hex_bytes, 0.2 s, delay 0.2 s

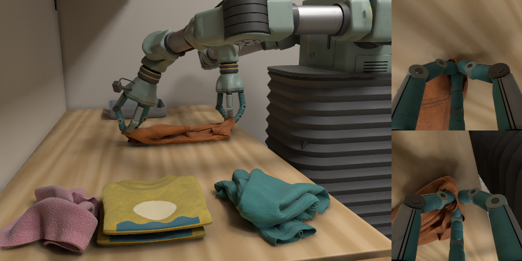R 115 255 1156, 6 99 -8, 77 -10 -63, 4, tips 0 -11 144, 8 5 143, -8 5 144. L -192 240 976, -42 91 3, -89 -42 16, 0, tips 0 9 143, 5 -4 141, -5 -3 141. Base. Camera 289, 0 24 97, 100 0 0

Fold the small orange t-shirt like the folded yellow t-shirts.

810809836800800800FE880080080080080080080080080081F7E4897800800800D75800800800800800800800800800800800800
